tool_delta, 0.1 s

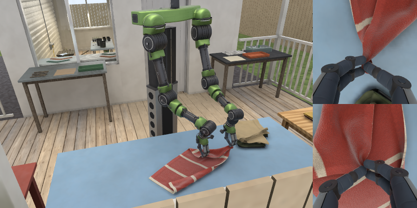R 277 998 1190, 8 99 -14, 44 -16 -89, 0, tips 0 -5 142, 12 7 145, -12 7 145. L 480 975 1260, 10 95 -29, -42 31 85, 0, tips 0 6 142, 12 -6 144, -12 -6 144. Base. Camera 1857, -2 45 89, 100 4 0

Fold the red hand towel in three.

R501501491495500501500t500518490i500485492m500483492 L500500500500500500501t500482490i500514493m500515493 B500500500
